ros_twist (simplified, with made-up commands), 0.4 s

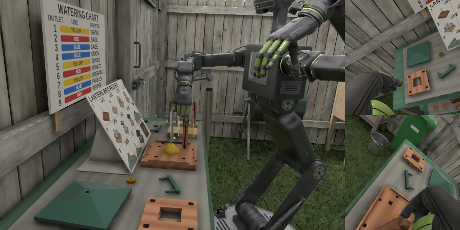R 503 169 972, 0 1 -100, 33 94 1, 8, tips 15 30 124, 16 61 125, 7 45 63, -10 42 56, -22 42 51. L 389 544 1210, 0 0 -100, -100 0 0, 96, tips 15 12 123, 21 -106 124, 4 -106 125, -13 -107 122, -28 -104 102. Base. Camera 828 1140 1271, -26 -93 -26, -97 26 4

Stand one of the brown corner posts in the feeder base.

right_twist: {linear: {x: 0.001, y: -0.002, z: -0.005}, angular: {x: 0.00, y: 0.00, z: 0.00}}
right_gripper: {position: 0.000}
right_thumb: {thumb_x: 0.000, thumb_y: 0.000, thumb_z: 0.000}
right_index: {index_x: 0.000, index_y: 0.000, index_z: 0.000}
right_middle: {middle_x: 0.000, middle_y: 0.000, middle_z: 0.000}
right_ring: {ring_x: 0.000, ring_y: 0.000, ring_z: 0.000}
right_little: {little_x: 0.000, little_y: 0.000, little_z: 0.000}
left_twist: {linear: {x: 0.000, y: 0.000, z: 0.000}, angular: {x: 0.00, y: 0.00, z: 0.00}}
left_gripper: {position: 0.096}
left_thumb: {thumb_x: 0.000, thumb_y: 0.000, thumb_z: 0.000}
left_index: {index_x: 0.000, index_y: 0.000, index_z: 0.000}
left_middle: {middle_x: 0.000, middle_y: 0.000, middle_z: 0.000}
left_ring: {ring_x: 0.000, ring_y: 0.000, ring_z: 0.000}
left_little: {little_x: 0.000, little_y: 0.000, little_z: 0.000}
cmd_vel: {linear: {x: 0.000, y: 0.000}, angular: {z: 0.000}}
